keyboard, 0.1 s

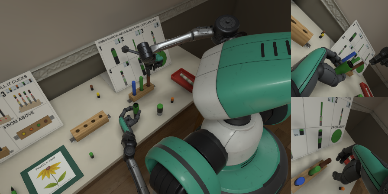R 19 696 781, 0 100 2, 38 -2 92, 32, tips 15 23 124, 23 70 125, 6 70 126, -10 40 66, -22 39 59. L -58 794 605, 55 0 83, 83 0 -55, 23, tips 14 -27 124, 22 -64 125, 6 -65 125, -11 -43 56, -22 -42 51. Base. Camera 1663, -1 75 66, 100 1 0

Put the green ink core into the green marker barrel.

R> a14 f1 s2 q1 L> x15 middle -1 2 -1
